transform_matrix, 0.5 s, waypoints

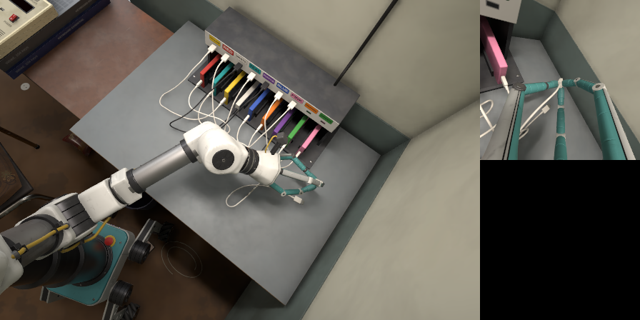R 435 -644 107, 20 -85 -49, -93 -31 18, 6, tips 0 -9 199, 9 5 199, -6 6 198. Base. Camera 180 -464 841, 32 3 -95, 33 -94 8
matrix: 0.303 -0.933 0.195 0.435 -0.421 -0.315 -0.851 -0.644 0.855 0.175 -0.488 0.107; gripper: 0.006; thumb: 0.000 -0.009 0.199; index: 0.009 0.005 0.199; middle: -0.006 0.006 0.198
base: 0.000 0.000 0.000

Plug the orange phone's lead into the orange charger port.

matrix: 0.170 -0.896 0.411 0.446 -0.415 -0.443 -0.795 -0.626 0.894 -0.036 -0.447 0.124; gripper: 0.000; thumb: 0.000 -0.004 0.197; index: 0.002 0.000 0.196; middle: -0.001 0.004 0.197
base: 0.000 0.000 0.001
